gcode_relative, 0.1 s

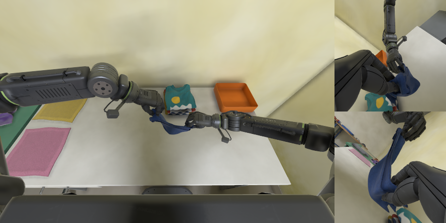R 412 -96 902, 11 62 -78, 10 77 63, 0, tips 12 31 105, 21 39 104, 2 39 106, -10 38 102, -22 45 90. L 381 38 1050, 3 -14 -99, -12 98 -15, 2, tips 10 -28 106, 14 -42 105, 4 -43 105, -11 -39 103, -23 -40 92. Base. Head 0 54. Camera 126 -1 1423, 58 0 -81, 0 -100 0

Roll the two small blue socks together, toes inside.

T1 G91 G1 X0.9 Y-0.2 Z-0.8 A-1.6 B-2.0 C1.9 S0.0
T2 G91 G1 X-2.7 Y1.2 Z-4.5 A-0.2 B-0.1 C1.0 S0.0
